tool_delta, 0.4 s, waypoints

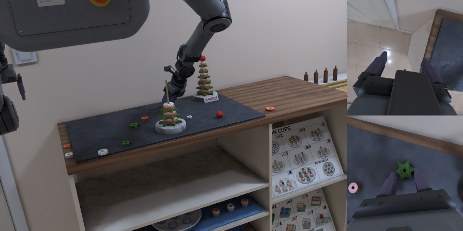R -73 477 1516, -44 82 37, 64 0 77, 47. L -630 303 1188, -11 96 27, 93 0 37, 94. Base. Camera 513, -3 34 94, 100 10 0

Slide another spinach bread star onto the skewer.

R495500507500500500500 L500500500 B500500500
